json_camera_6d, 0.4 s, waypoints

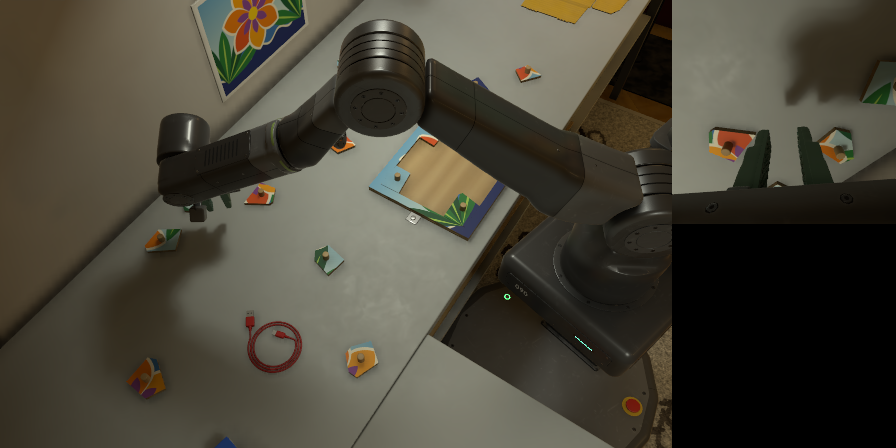R -224 -40 1088, 5 38 92, -98 19 -3, 24. Base. Camera 937, -8 -55 -83
{"arm": {"position": [-0.224, -0.040, 1.088], "rotation": [0.182, 0.906, -0.382, -0.982, 0.186, -0.028], "gripper": 0.024}, "base": [0.000, 0.000, 0.000]}

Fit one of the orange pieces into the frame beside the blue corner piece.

{"arm": {"position": [-0.345, 0.005, 1.085], "rotation": [0.621, 0.739, -0.260, -0.781, 0.554, -0.289], "gripper": 0.024}, "base": [0.000, 0.000, 0.000]}
